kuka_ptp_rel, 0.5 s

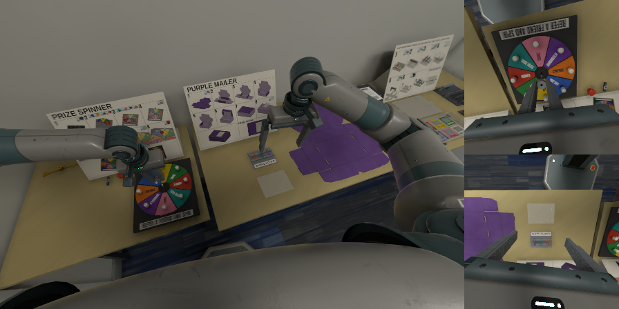R joints 53 46 -49 130 -103 115 -107, 462 -243 1019, 0 0 -100, 0 100 0, 128. L joints 81 48 -108 129 63 -75 91, 468 221 904, 10 0 -99, -9 100 0, 22. Torso joints 805. Base. Camera 125 -12 1518, 55 -9 -83, -17 -99 0

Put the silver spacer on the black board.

L: PTP_REL {A1 -3.23, A2 -0.36, A3 -0.99, A4 -1.16, A5 -3.58, A6 1.26, A7 0.57}
L: GRIP(0.0)
